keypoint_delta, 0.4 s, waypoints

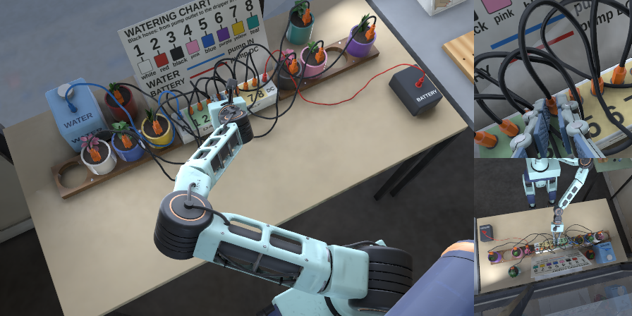R -60 1106 673, -20 68 70, 97 1 26, 12. Base. Camera 1200, -1 92 40, 100 1 0

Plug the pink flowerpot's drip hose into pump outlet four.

R499514500507504497497504495 B500500500
